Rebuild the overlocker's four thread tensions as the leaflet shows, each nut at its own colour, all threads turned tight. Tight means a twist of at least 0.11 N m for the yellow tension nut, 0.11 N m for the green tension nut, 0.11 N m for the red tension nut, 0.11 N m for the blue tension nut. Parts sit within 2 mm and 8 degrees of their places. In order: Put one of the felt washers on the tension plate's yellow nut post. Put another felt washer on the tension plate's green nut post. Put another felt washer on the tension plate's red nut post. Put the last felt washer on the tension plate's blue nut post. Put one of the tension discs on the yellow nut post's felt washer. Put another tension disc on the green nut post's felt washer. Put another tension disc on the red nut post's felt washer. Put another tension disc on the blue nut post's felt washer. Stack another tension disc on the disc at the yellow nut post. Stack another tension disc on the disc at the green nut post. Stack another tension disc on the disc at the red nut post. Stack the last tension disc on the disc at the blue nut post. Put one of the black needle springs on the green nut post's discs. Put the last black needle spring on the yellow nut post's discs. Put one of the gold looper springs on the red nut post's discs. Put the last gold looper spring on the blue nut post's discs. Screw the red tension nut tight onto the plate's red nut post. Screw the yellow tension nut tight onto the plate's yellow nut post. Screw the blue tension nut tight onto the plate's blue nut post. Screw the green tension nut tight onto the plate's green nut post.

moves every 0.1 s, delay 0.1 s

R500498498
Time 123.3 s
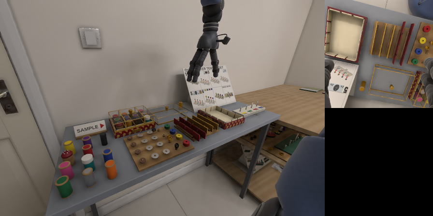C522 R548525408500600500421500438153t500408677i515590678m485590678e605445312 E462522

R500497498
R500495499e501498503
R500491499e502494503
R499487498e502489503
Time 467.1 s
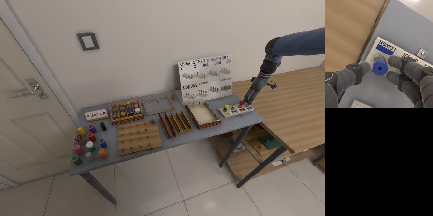C543 R645645424500600499438500421028t500474676i515524678m485524678e650510323 E504543

R498498499500486500500
hold
hold
hold
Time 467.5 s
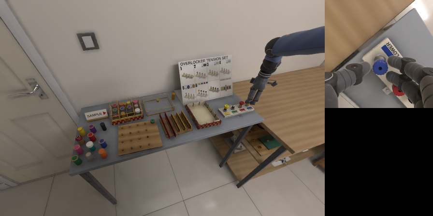C543 R645645424500600500456500410028t500474676i515524678m485524678e649509323 E504543

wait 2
R500497498
hold
R499498499
hold
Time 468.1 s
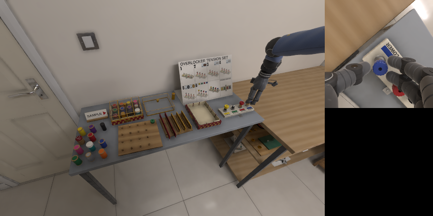C543 R645645423500600500456500410028t500474676i515524678m485524678e649509323 E504543

hold
R499498499500501500500t500504500i500495500m500496500e503511502
R499498499500502500500e505514501
R500499498500504500500t500504500i500495500e505514501
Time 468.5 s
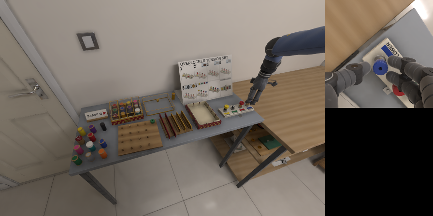C543 R645645424500600500455500411025t500476676i515523678m485523678e651511322 E504543

R499499499500506500500t500504500i500495500m500496500e504514502
R499498499500512500500t500504500i500500499m500496500e508521500
R499498499500519500500t500502499i500498499m500499500e512530499
R500499499500530500500t500507497i500493497m500495498e515538498
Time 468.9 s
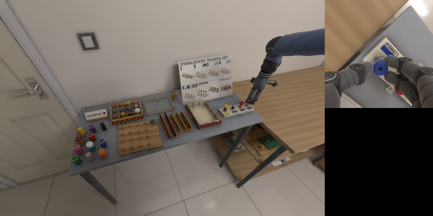C543 R645645424500600500444500417019t500479677i515520678m485520678e655517321 E504543

R501498498500540500500t500512495i500489497m500491497
R500498498500545500500t500512495m500491496
R499498499499546500500i500490497m500490497
R499498499499546500500t500511496m500489496
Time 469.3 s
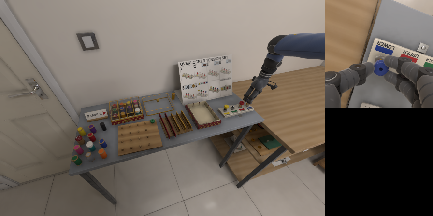C543 R645645423500600500408500461016t500481676i515518678m485520678e659527319 E504543

R499498500500545500500e500511503
R499498500500538500500
R500498500500530500500
R500498500500526500500
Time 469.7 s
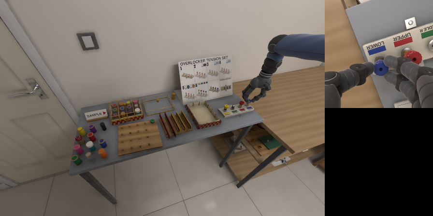C543 R645645423500600499402500518016t500481676i515518678m485520678e660530319 E504543

R500498500500524500500
R499498500500493500500
hold
hold
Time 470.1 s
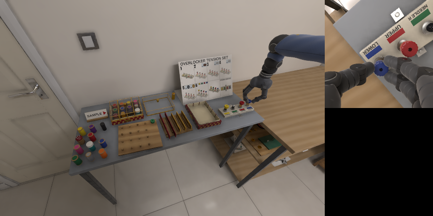C543 R645645423499600499404500527016t500481676i515518678m485520678e661531319 E504543

hold
hold
R499498499500504500500
R499498499500509500500
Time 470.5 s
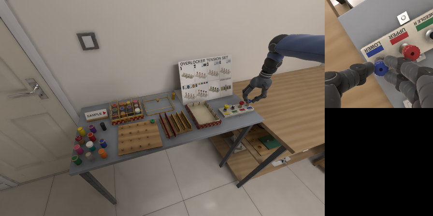C543 R645645422499600498404500528016t500481676i515518678m485520678e661532319 E504543

R499498499500512499500
R499498499500514499500
R499498499500514500500e499502501
R500498500501514500500
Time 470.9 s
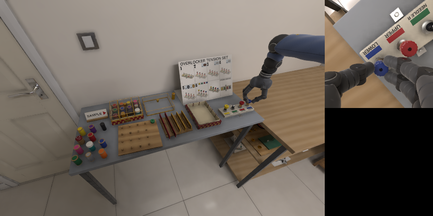C543 R645645422499600499411500546016t500481676i515517677m485521678e661532318 E504543

R500498500500511500500i500493497m500487495
R499498499500497500500
hold
hold
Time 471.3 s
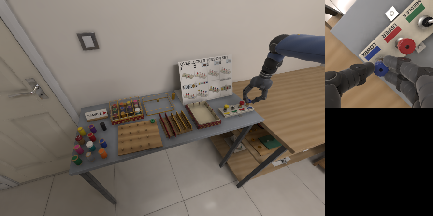C543 R645645422499600499412500548016t500481676i515517677m485521678e662532318 E504543

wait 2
Rt500507498i500496499m500491498
Rt500502500i500499500m500498500
Rt500499500i500501500m500501500
Rt500498500i500502500m500502500
Rt500496499i500503499m500503499
Rt500496500i500504500m500504500
Ri500504500
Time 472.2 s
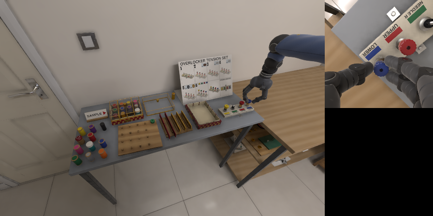C543 R645645422499600499412500548022t500478676i515520677m485524678e662532318 E504543

Rt500498500i500503500m500501500
Rm500499500
Rt500498500i500503500
R499495499
R499489499t500498501e495491504
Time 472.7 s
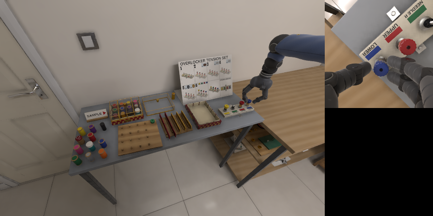C543 R645645422499600499412500548028t500475676i515524677m485526678e661532318 E504543

R494484498500498500500m500501500e494482502
R480483495500494500500
R465486492500488500500
R454492489500479500500
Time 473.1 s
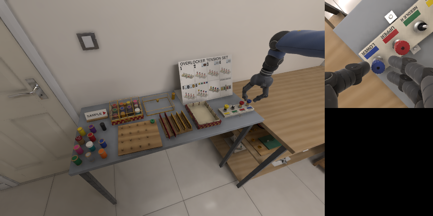C543 R640640421499600499409500542031t500473677i515525678m485526678e660526318 E504543

R447496488500472500500e491492508
R444498488500469500500e489491510
R444498488500469500500e488493511
R444498488500469500500e487494512
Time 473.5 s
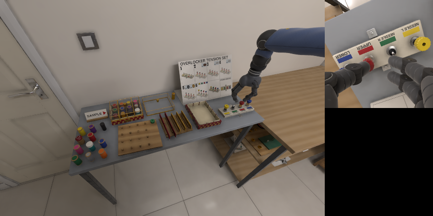C543 R619639416500600499400500504031t500473677i515525678m485526678e657521320 E504543

R445499487500470500500e486494513
R445498487500470501500e484492514
R444499487500469501500e482494516
R444498487500469501500e480494517
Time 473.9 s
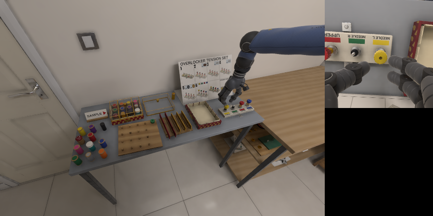C543 R596639411501600499408500460031t500473677i515525678m485526678e650517326 E504543

R444498487500469500500
R444498487500469500500
R444499487500470501500
R445499488500470501500
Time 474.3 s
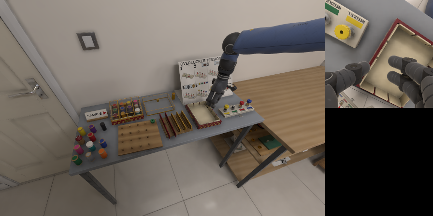C543 R573638406501600500435501424031t500473677i515525678m485526678e641514333 E504543

R445498488500469501500
R444498487500469500500
R444499487500470500500
R444499487500470501500
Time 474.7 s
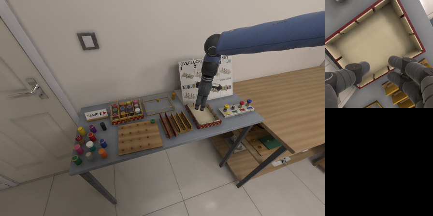C543 R550638401501600500475501403031t500473677i515525678m485526678e628511342 E504543

R445498488500470501500
R445498487500469500500
R444499487500469500500e460493518
R444499487500469501500e459492516
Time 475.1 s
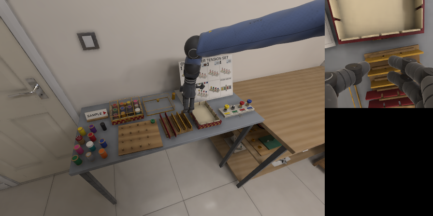C543 R528638396501600500519500402031t500473677i515525678m485526678e612509349 E504543

R445498487500470501500
R445498487500470501500
R445499488500470501500
R445502488500469500500
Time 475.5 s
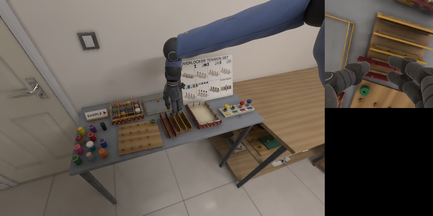C543 R505638391500600500560500420031t500473677i515525678m485526678e594506355 E504543

R448507488500469500500e453497511
R456515489500469501500
R469520492500472501500
R484520496501479501500
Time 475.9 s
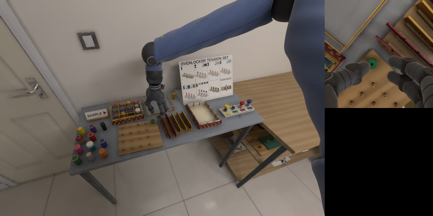C543 R486643387500600500589499454031t500473677i515525678m485526678e576506360 E504543

R495515499501486501500
R499507499
R500501499500498500500
hold
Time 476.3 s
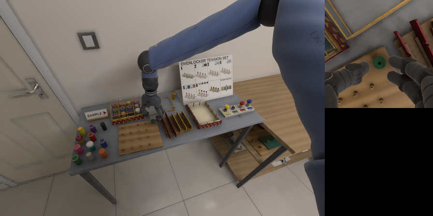C543 R483649387500600500595500470031t500473677i515525678m485526678e574508360 E504543

hold
hold
R499499499
hold
R499500500
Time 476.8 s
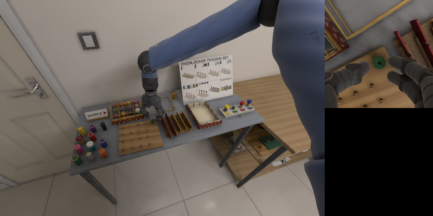C543 R483649387500600500595500470031t500473677i515525678m485526678e574508360 E504543

hold
hold
hold
R499505499
R499511499
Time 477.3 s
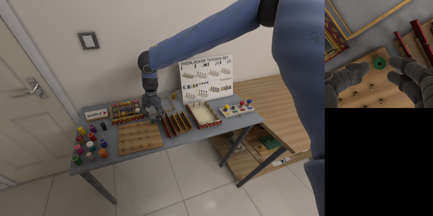C543 R483650387500600500595500470031t500473677i515525678m485526678e574508361 E504543

R499515499
R499513500
R499508499
hold
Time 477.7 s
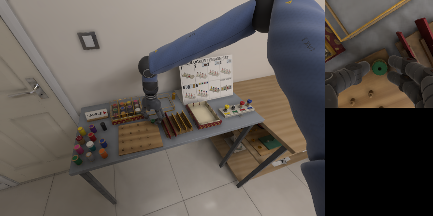C543 R483655387500600500595500470031t500473677i515525678m485526678e573512362 E504543

hold
hold
Rt500504500i500497500m500496500
Rt500505500i500496500m500495500
Rt500505500
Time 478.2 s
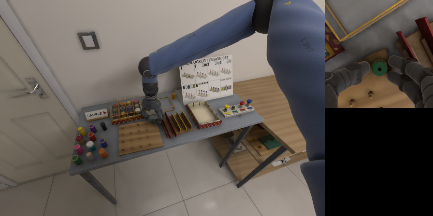C543 R483655387500600500595500470028t500475677i515524678m485525678e573512362 E504543

Rt500505500i500496500m500495500
Rt500505500i500496500m500495500
Rt500501500m500495500
Rt500503499i500499500m500498499
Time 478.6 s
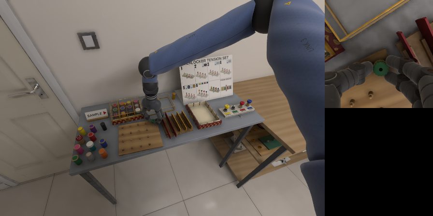C543 R483655387500600500595500470019t500479677i515521678m485520679e573512362 E504543

Rt500506497i500497499m500496498
Rt500511496i500495498m500494497
Ri500494498
R499498499i500493498m500493498
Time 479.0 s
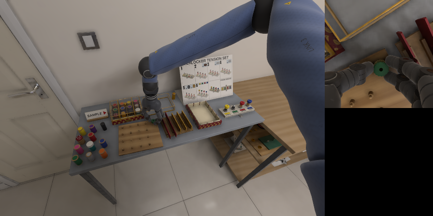C543 R483655387500600500595500470017t500481676i515520678m485520678e573512362 E504543

R499492499m500492498
R499484499
R501472500500502500500
R506465500500504500500e510479491
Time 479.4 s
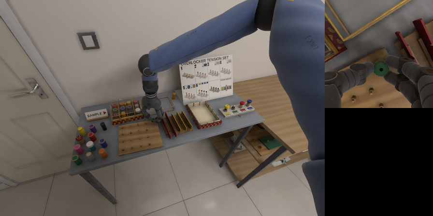C543 R484649387500600500595500469017t500481676i515520678m485520678e575509361 E504543

R521466503500505500500e522479489
R537474507500506500500e534483487
R548485510500507500500e542493488
R552494510499507500500e543499488
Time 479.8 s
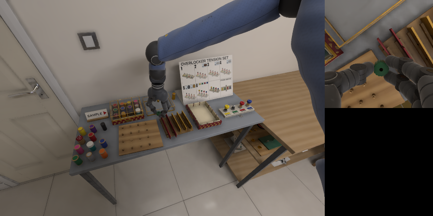C543 R497639390499600501592501461017t500481676i515520678m485520678e588501355 E504543

R552498511499507500500
R553498511500507499500
R553498510500507499500
R553498510500507499500
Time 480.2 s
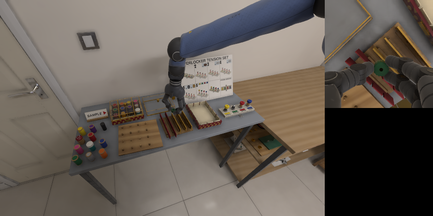C543 R520638394499600500588501452017t500481676i515520678m485520678e606501349 E504543

R552499510500508499500e535502485
R552500510500508499500e534502484
R552499511500507499500e532503484
R553499511500507499500e538515484
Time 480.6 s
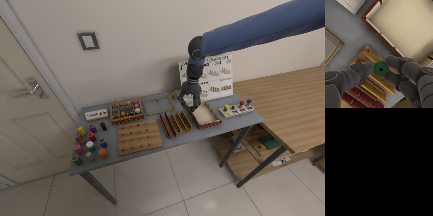C543 R542639399499600500582500443017t500481676i515520678m485520678e621502342 E504543

R553498510501507500500e541521483
R553499509500507500500e537517482
R553498510500507499500
R552498511500507499500
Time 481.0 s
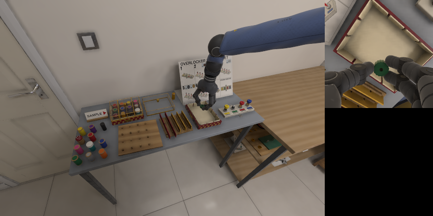C543 R564638404499600500575500434017t500481676i515520678m485520678e636508334 E504543

R551498511501507499500
R553499510501507499500
R554499510500507499500e526518484
R553499510500507499500e524520486
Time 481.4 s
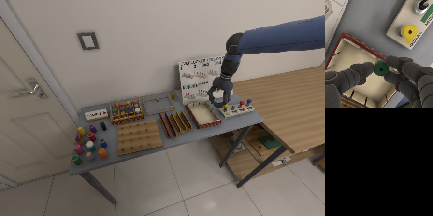C543 R587638409499600500568500427017t500481676i515520678m485520678e647512327 E504543

R553499510500507499500e520514486
R550498510501507499500e514508489
R546499509500507499500e511507491
R539501507500507499500e508507494
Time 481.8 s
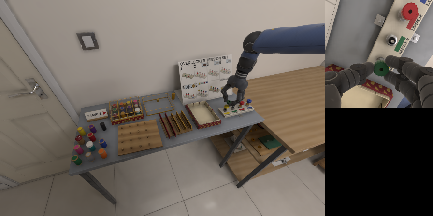C543 R608639413499600500561500420017t500481676i515520678m485520678e654516321 E504543

R526506505500506499500e505509498
R514508502501505499500e503508500
R504505500
hold
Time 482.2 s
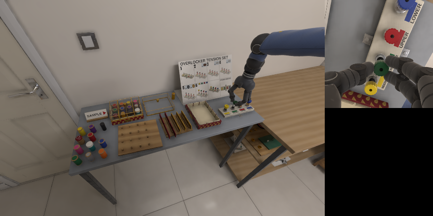C543 R616642415500600500555500416017t500481676i515520678m485520678e656518320 E504543

R498498499
hold
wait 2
R498498499
hold
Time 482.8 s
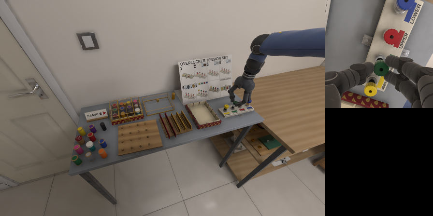C543 R616642415500600500555500416017t500481676i515520678m485520678e656518320 E504543

hold
hold
R498499499
R498501499
R498503499
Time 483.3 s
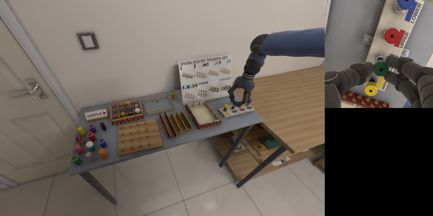C543 R616642415500600500555500416017t500481676i515520678m485520678e656518320 E504543

R499503499
R499502499
R499502499
R499503499
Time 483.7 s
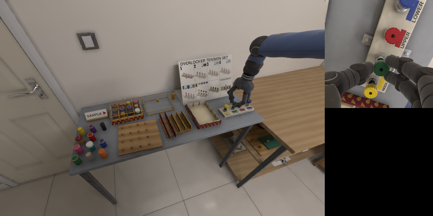C543 R616644415500600500555500416017t500481676i515520678m485520678e656519320 E504543

R499503499t500508497i500492497m500492497
R499502499
R499498499
hold
hold
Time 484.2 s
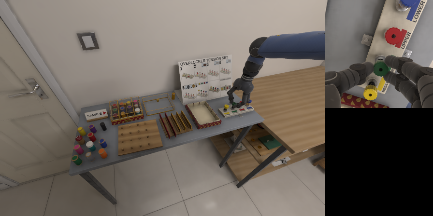C543 R616645415500600500555500416017t500480676i515519677m485519678e656520321 E504543

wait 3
R499498499500510500500
R500498499500522500500t500512496i500492497m500491497
R500499499500535500500i500491497m500490497
R501498499500545501500e503513501
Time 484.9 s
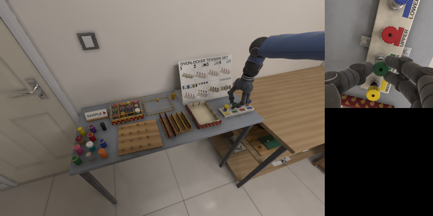C543 R616645415500600500537500407017t500480676i515519677m485519678e657522320 E504543

R501498499500550501500
R501499499500551500500
R501499499499551500500e502513502
R500498499499551500500
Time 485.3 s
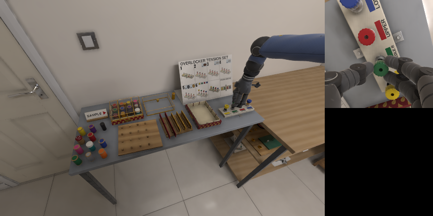C543 R617645415500600500466500406017t500480677i515519677m485519678e659527319 E504543

R500498499500541500500
R500499499500522500500
hold
hold
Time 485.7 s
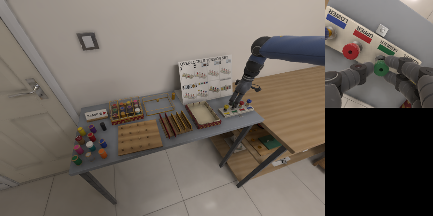C543 R617645415500600500427500432016t500481676i515519677m485519678e660529319 E504543

R499499499500497499500t500510496i500492497m500491497
R499498499500495499500t500504499i500497499m500497499
R499498498500489500500t500499500i500501500m500501500
R498499498500481500500t500498500i500502500m500502500
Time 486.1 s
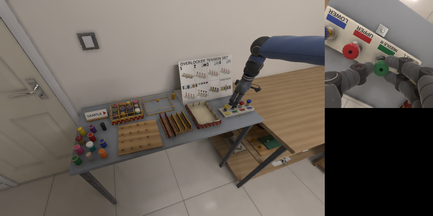C543 R617645415500600500430500428018t500480677i515520678m485520678e660529319 E504543

R498499498500470500500t500497500i500503500m500503500e497495502
R498498499501462500500t500496500i500504500m500504500
R498497499501458500500i500502500
R498498499500457500500t500497500e495491503
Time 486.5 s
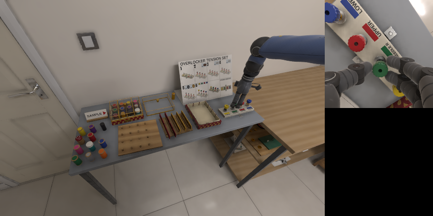C543 R617645415500600500469500405025t500476677i515523678m485524678e659526319 E504543

R498499499500457500500i500501500
R498498500501460500500
R498498499501474500500
hold
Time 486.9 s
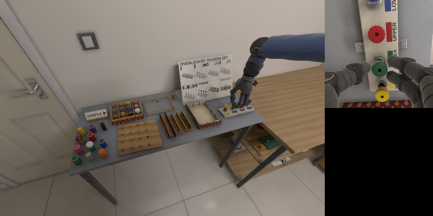C543 R616645415500600500527500404029t500474677i515524678m485525678e658522320 E504543

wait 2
Rt500499500i500502501m500501500
hold
R506498495i500501500
R519498488
